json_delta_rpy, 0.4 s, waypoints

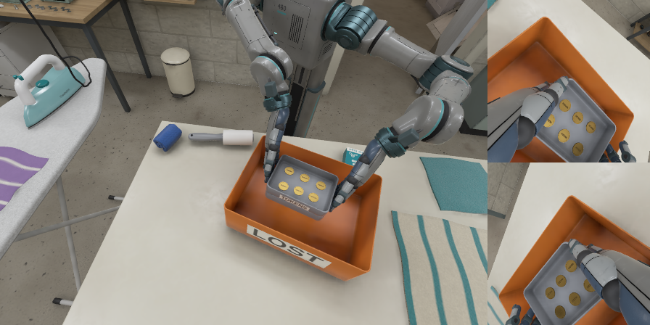R 549 363 191, -6 94 -33, 52 -25 -82, 26, tips 55 104 74, 27 140 93, 5 150 97, -17 142 92, -40 120 81. L 535 407 190, 41 -85 -34, -32 -48 82, 26, tips 55 -104 74, 27 -140 92, 4 -150 96, -18 -141 93, -40 -120 81. Camera 876 474 629, -43 -38 -82, -69 73 2

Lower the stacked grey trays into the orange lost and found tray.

{"right": {"position": {"x": -5.9, "y": 6.9, "z": -68.4}, "rotation": {"roll": 2.0, "pitch": 0.7, "yaw": 0.9}, "grip": 0.12, "thumb": {"thumb_x": -0.1, "thumb_y": 0.1, "thumb_z": 0.0}, "index": {"index_x": -1.2, "index_y": -3.6, "index_z": 4.8}, "middle": {"middle_x": 0.6, "middle_y": -9.5, "middle_z": 9.5}, "ring": {"ring_x": 0.9, "ring_y": -6.4, "ring_z": 6.6}, "little": {"little_x": 0.6, "little_y": -0.7, "little_z": 0.9}}, "left": {"position": {"x": -1.2, "y": -7.9, "z": -68.0}, "rotation": {"roll": -1.9, "pitch": -0.3, "yaw": -1.1}, "grip": 0.12, "thumb": {"thumb_x": 0.0, "thumb_y": -0.2, "thumb_z": 0.1}, "index": {"index_x": -0.7, "index_y": 5.0, "index_z": 5.7}, "middle": {"middle_x": 0.1, "middle_y": 10.9, "middle_z": 11.0}, "ring": {"ring_x": 1.0, "ring_y": 4.4, "ring_z": 3.3}}}
